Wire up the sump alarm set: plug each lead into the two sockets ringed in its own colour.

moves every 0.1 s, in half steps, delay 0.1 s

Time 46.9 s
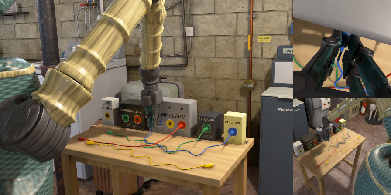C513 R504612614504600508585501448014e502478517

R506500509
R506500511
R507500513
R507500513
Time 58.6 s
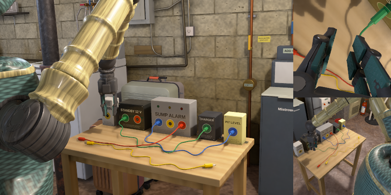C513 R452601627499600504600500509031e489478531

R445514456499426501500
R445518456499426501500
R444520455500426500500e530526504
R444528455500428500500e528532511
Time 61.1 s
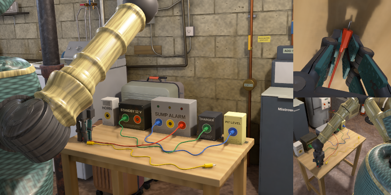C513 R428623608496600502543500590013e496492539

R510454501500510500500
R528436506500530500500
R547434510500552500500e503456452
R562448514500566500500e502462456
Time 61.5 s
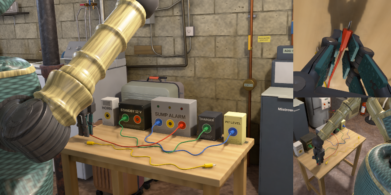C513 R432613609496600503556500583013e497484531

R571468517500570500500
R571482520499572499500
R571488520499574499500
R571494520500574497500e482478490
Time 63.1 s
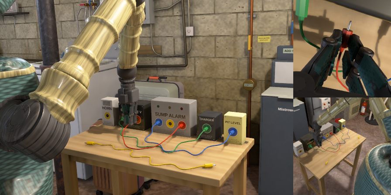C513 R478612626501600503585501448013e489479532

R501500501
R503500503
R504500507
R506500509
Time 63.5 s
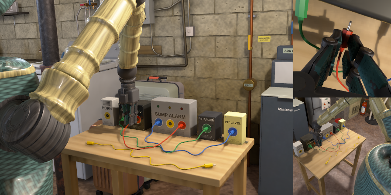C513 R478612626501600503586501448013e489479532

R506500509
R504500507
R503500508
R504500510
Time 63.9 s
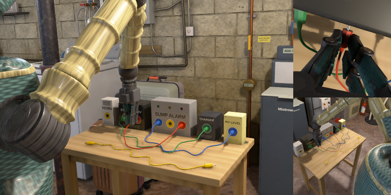C513 R479612628501600503586501448013e489480533

R506500509
R506498509
R507500513501502499500
R507500513
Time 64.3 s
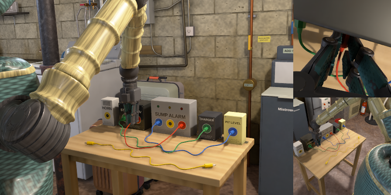C513 R480612630500600503586501448013e489481534

R508500511
R508500514
R510500516501500499500
R511502517
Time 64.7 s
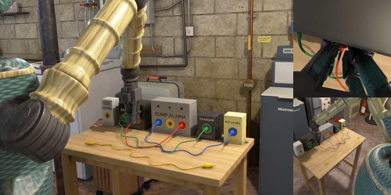C513 R481612631501600503585501448013e490482535

R511502517
R513500518e510510504
R514502523e510510504
R503502503503500500500e493494499
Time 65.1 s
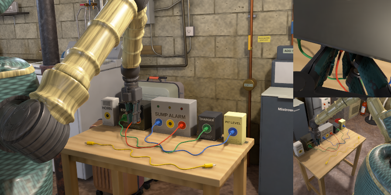C513 R481612632501600501585500448013e491484536

Re487488496
hold
hold
hold
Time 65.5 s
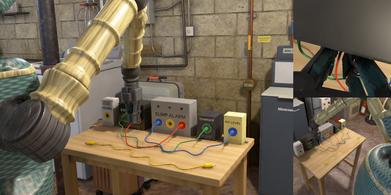C513 R481612632500600502585501448013e490482535

hold
R500500500503500497500
R499500499
hold
hold
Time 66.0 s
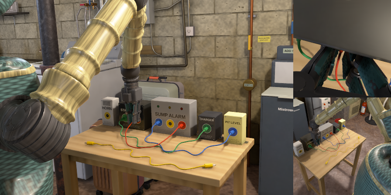C513 R481612632501600504585501448013e489482535

R500498497500500500517
hold
R499498499
hold
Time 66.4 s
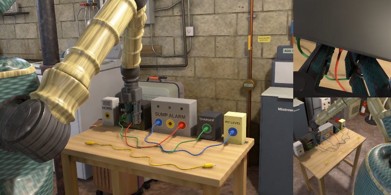C513 R481612632501600503586501448030e489481535

R500488494
R501462484500502500500
R514446455500508500500
R536448417500516500500e514446421
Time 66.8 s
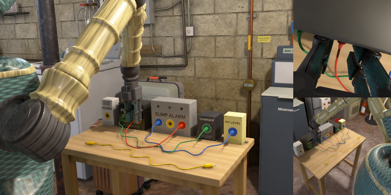C513 R482607629501600504585501447031e488476529

R554464393500522500500e520446407
R564480383500526500500e517450407
R567492380501530499500e512454410
R567498377500534497500e507460417
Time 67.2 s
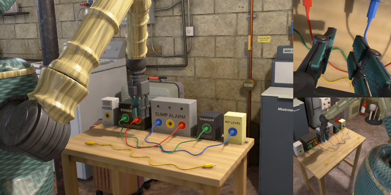C513 R493601606502600504575501434031e492465509

R570504377499534499500
R570506380499534499500
R568508382499536499500
R566510381500536497500e496476434
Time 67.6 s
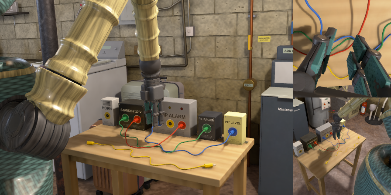C513 R508602580504600504556501417031e492458493

R568512381500536497500e499480436
R568514381499536499500e497484443
R568514381497534497500e499486448
R568516381499532496500e502490451
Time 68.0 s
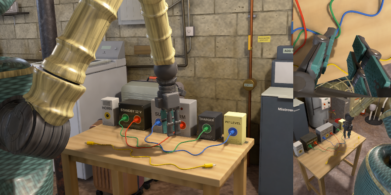C513 R522605555506600504532502405031e493455478

R570522383499530496500e506496455
R568530387499526499500e511502463
R556540405499520499500e518508482
R536544439497514497500e520512509
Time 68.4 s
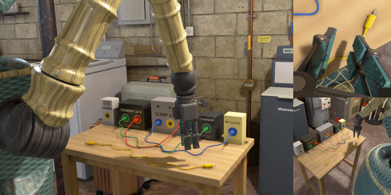C513 R537610531507600503511502401031e497455469

R519538470e514512523
R507520490e506506520
R500502497499500499500e499500510
R499498499e497498506
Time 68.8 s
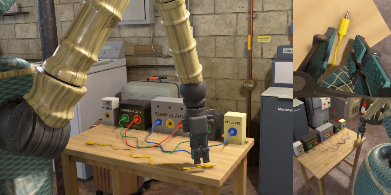C513 R540616525508600501507501400031e499457471

Re499500504
hold
hold
R506502503
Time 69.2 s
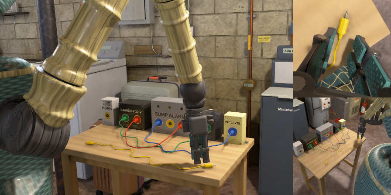C513 R540616525508600501507500400031e499457472

R510506507500498500500
R511510509
R510512507500498500500
R507518504500498500500
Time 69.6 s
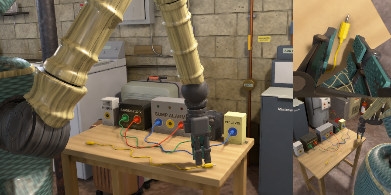C513 R542618526508600501508500400031e501459473

R503522503
R500522500
R497516500
R497510500
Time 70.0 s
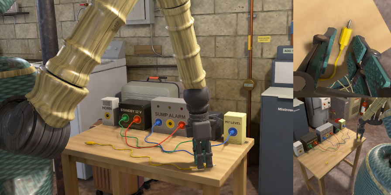C513 R543622526508600501509500400031e503461477

R500508500500500500470
hold
hold
hold
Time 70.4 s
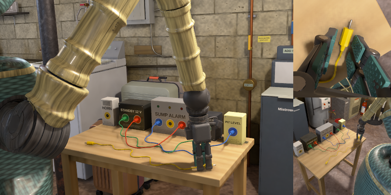C513 R543624526508600501509501400014e504461478

hold
hold
R497498500
R494476503500498500500
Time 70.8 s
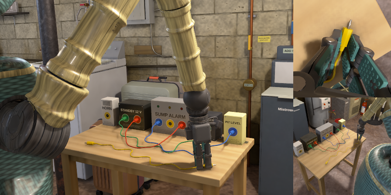C513 R543624526508600501509500400014e504461478

R487450513500496500500
R472428539500486500500
R460422571500474500500e470478470
R456438595500466500500e484490490
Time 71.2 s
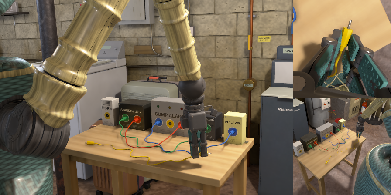C513 R537610534508600502519500402014e497456472

R451458607500460500500e501502513
R451476613501456501500e513512533
R451486616501454501500e520520543
R451494619501454501500e525528551
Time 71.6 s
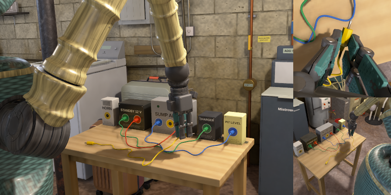C513 R527603558507600504549500413014e498457478

R453502617501456501500e525532557
R454510619501456501500e527538567
R456516620501456501500e525542574
R461526620501460501500e525548582
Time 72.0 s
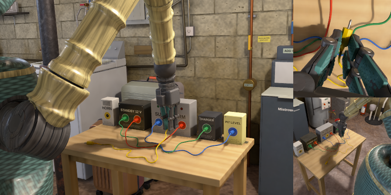C513 R517605583505600506574500433014e502465493

R471534613503468500500e522552582
R487536589503478500500e520548568
R501530561503486500500
R506516531
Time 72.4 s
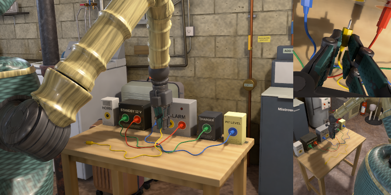C513 R514611602504600507585500448014e506475508

hold
hold
hold
hold
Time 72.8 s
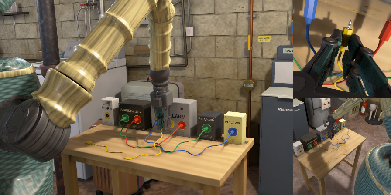C513 R514612603504600508586500448014e507475509

R501500504
R503500506
R504500507
R504500507
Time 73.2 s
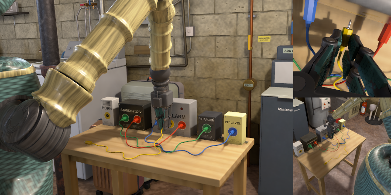C513 R515612605504600508585500448014e507476509

R504500507
R504500507
R504500510
R504500510
